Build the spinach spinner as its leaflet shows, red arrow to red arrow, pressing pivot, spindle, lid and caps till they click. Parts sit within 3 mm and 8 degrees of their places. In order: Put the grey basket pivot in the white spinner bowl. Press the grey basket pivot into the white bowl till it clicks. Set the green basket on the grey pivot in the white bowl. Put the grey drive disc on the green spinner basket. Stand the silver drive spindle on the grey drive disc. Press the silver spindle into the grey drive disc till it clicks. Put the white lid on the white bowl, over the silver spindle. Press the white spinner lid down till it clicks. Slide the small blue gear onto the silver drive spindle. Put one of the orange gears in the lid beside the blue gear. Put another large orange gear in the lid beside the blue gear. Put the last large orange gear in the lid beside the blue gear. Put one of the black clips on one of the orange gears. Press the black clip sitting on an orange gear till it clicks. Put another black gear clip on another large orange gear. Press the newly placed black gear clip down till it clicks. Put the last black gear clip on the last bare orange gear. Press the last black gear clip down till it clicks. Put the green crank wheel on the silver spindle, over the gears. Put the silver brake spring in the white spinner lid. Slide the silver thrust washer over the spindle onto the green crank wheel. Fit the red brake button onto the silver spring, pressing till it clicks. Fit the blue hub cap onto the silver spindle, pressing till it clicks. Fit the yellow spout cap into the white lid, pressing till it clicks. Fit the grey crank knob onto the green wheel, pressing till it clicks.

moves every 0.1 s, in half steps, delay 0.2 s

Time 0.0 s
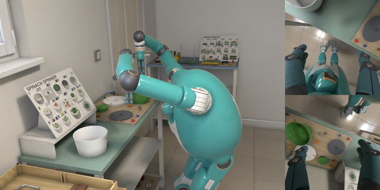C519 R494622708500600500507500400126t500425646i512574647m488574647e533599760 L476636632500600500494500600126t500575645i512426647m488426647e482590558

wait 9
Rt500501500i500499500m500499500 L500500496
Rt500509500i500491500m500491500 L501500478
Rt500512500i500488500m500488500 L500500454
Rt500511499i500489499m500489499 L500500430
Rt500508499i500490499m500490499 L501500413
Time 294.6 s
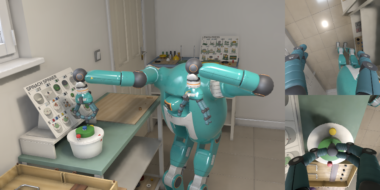C519 R424651599506600498599494484018t500481630i512516630m488515631e490606619 L551636554500600500425500566126t500575645i512426647m488426647e622599545

R500512500
R500512500
R500512500
R500514500
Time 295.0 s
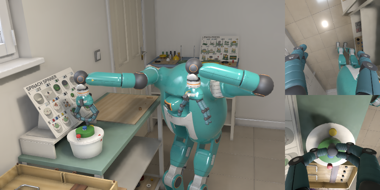C519 R424654598505600499599495484018t500481630i512516630m488515631e491608618 L551636554500600500425500566126t500575645i512426647m488426647e622599545

R500514500
R500508500
hold
hold
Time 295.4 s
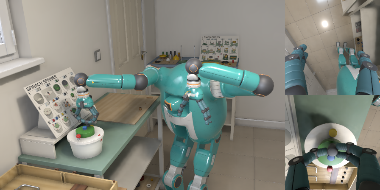C519 R424657598505600499599495484018t500481630i512516630m488515631e491610618 L551636554500600500425500566126t500575645i512426647m488426647e622599545

R500504500t500510496i500491495m500491495
R500506500t500516491i500486492m500486492
R500512500t500517490i500485491m500485491
R500518500t500517491i500484491m500484491
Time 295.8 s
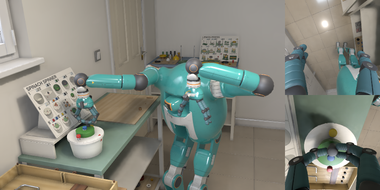C519 R424657598505600499599495484017t500481630i512516630m488515630e491610618 L551636554500600500425500566126t500575645i512426647m488426647e622599545

R500522500
R500528500t500516493
R500526500
R500522500t500516491i500485493m500485493
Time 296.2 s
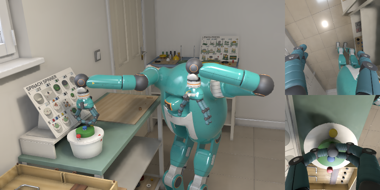C519 R424658598504600498599496484016t500482628i512515629m488515630e492610618 L551636554500600500425500566126t500575645i512426647m488426647e622599545

R500512500
R500502500
R500496500
R502492501
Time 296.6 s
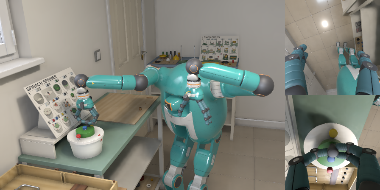C519 R423658598505600499599495484016t500483627i512515630m488515630e491611618 L551636554500600500425500566126t500575645i512426647m488426647e622599545

R502492501
R500494500
hold
hold
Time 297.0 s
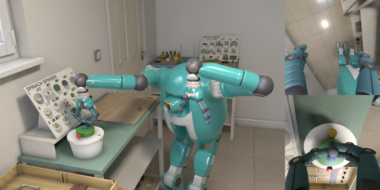C519 R424657598505600499599495484016t500483628i512515631m488515631e491610618 L551636554500600500425500566126t500575645i512426647m488426647e622599545

R500502500
R500506500t500513494i500488494m500488494
Rt500504498i500496498m500496498
R500502500t500499500i500501500m500501500
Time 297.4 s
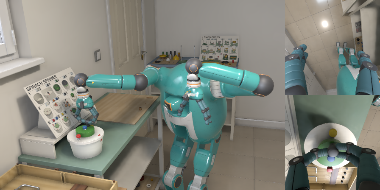C519 R424657598505600499599495484016t500483628i512515631m488515631e491610618 L551636554500600500425500566126t500575645i512426647m488426647e622599545

Rt500498500i500502500m500502500
Rt500497499i500503500m500503500
Ri500503500m500503500
hold
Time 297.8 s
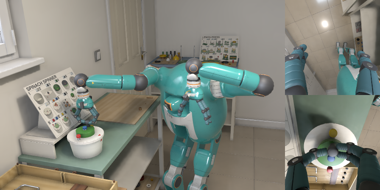C519 R424657598505600499599495484019t500480629i512516631m488516631e491610618 L551636554500600500425500566126t500575645i512426647m488426647e622599545

Ri500503500m500503500
Rt500500501i500502500m500502500
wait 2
R501480503t500496501i500504500m500504500
R502462510t500491501i500509500m500509500
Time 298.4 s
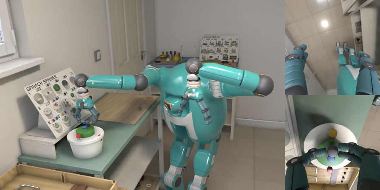C519 R424658598505600499599495484026t500478628i512521631m488521631e491610618 L551636554500600500425500566126t500575645i512426647m488426647e622599545

R508454532
R512460558t500494501e521462503
R517462575e529454504
R520466583t500499500e527464503
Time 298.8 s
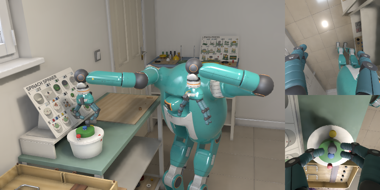C519 R424651602505600499599495484039t500471629i512527631m488527631e492607618 L551636554500600500425500566126t500575645i512426647m488426647e622599545

R520470583e524470504
R517472575e518458510
R514478563e513462510
R510490546503500499500
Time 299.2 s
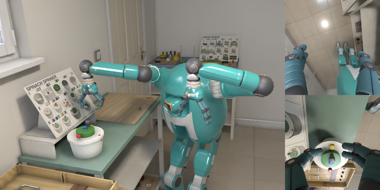C519 R428644619505600498599495484044t500469630i512529631m488530631e498599619 L551636554500600500425500566126t500575645i512426647m488426647e622599545

R505496524
R501496507
hold
hold
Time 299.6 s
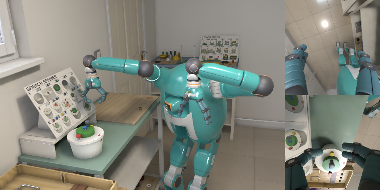C519 R430640629505600498599495484044t500469630i512529631m488530631e500593620 L551636554500600500425500566126t500575645i512426647m488426647e622599545

hold
hold
hold
hold
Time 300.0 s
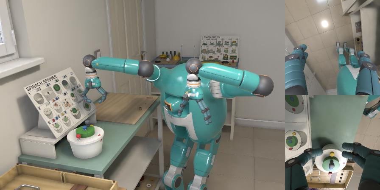C519 R430640629505600498599495484044t500469630i512529631m488530631e500593620 L551636554500600500425500566126t500575645i512426647m488426647e622599545

hold
hold
hold
hold
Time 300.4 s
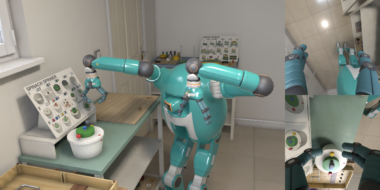C519 R430640629505600499599495484044t500469630i512529631m488530631e500593620 L551636554500600500425500566126t500575645i512426647m488426647e622599545

done
